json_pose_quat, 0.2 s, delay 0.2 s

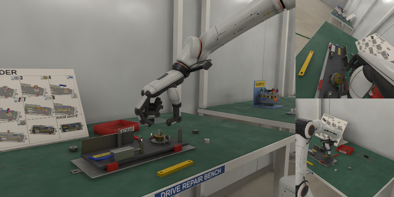R 434 434 75, -1 2 -100, 8 100 2, 29, tips 23 31 155, 23 101 157, 9 61 106, -14 57 94, -30 55 84. Camera -282 726 259, 94 -33 -12, -33 -94 0
{"arm": {"position": [0.434, 0.434, 0.075], "rotation": [0.004, -0.038, -0.999, -0.010], "gripper": 0.029, "thumb": [0.023, 0.031, 0.155], "index": [0.023, 0.101, 0.157], "middle": [0.009, 0.061, 0.106], "ring": [-0.014, 0.057, 0.094], "little": [-0.030, 0.055, 0.084]}}

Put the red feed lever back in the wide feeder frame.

{"arm": {"position": [0.436, 0.435, 0.082], "rotation": [0.005, -0.034, -0.999, -0.009], "gripper": 0.025, "thumb": [0.024, 0.036, 0.155], "index": [0.024, 0.096, 0.157], "ring": [-0.014, 0.057, 0.093]}}
